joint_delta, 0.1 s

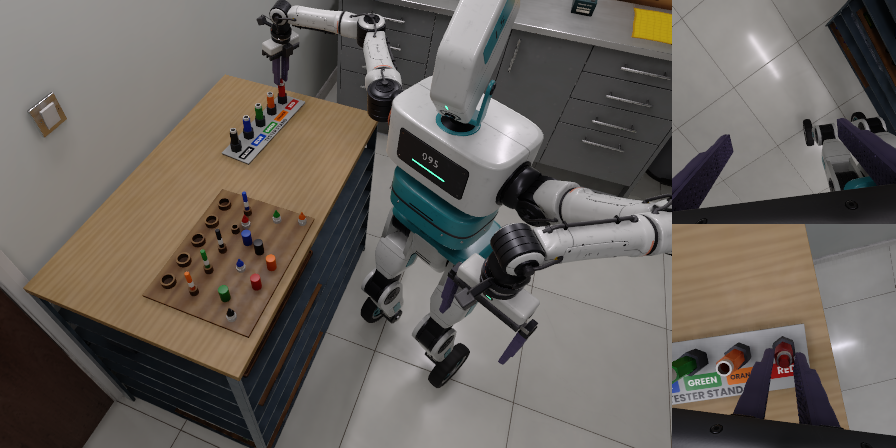R joints 84 132 -87 72 -88 84 -153, -3 -784 108, 1 -11 -99, -100 -6 -1, 24. L joints -17 130 35 103 130 -93 32, 388 327 309, 0 0 -100, 0 -100 0, 128. Torso joints 382. Base. Camera 865 448 1129, -43 -46 -78, -74 67 1

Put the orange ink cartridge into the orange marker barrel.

R492501512500503508500500 L500499500501499501500500 B500500500
